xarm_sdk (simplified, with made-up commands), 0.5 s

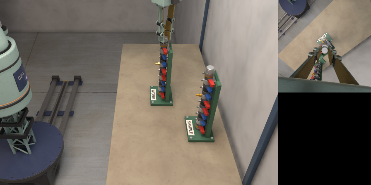R 881 -1 376, 1 -1 -100, 75 66 0, 30. Base. Camera 777 -1170 977, -1 78 -63, 100 1 -1
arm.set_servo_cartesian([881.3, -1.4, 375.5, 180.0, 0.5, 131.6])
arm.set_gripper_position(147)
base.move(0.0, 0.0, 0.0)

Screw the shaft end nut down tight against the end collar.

arm.set_servo_cartesian([878.4, 0.1, 376.4, 179.8, 0.0, 84.5])
arm.set_gripper_position(101)
